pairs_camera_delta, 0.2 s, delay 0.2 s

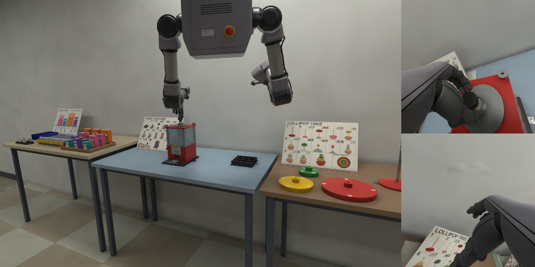R 498 -233 1531, 42 89 17, 71 -45 54, 96, tips 15 -12 123, 26 105 124, 5 106 125, -16 106 122, -40 102 103. L -142 -109 1684, 4 98 19, -3 19 -98, 42, tips 15 -19 124, 23 -75 125, 5 -75 125, -11 -40 66, -27 -38 59. Base. Camera 524, -4 -98 -20

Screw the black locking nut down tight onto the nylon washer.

R: position x=+0 y=+0 z=+0 thumb thumb_x=+0 thumb_y=+0 thumb_z=+0 index index_x=+0 index_y=+0 index_z=+0 ring ring_x=+0 ring_y=+0 ring_z=+0 | L: position x=-1 y=+0 z=+1 rotation rx=-1.9 ry=-51.3 rz=-9.4 thumb thumb_x=+0 thumb_y=+0 thumb_z=+0 index index_x=+0 index_y=-1 index_z=+0 middle middle_x=+0 middle_y=+0 middle_z=+0 ring ring_x=+0 ring_y=+0 ring_z=+1 little little_x=+0 little_y=+0 little_z=+0 | base forward=+0 left=+0 turn_left=+0.0
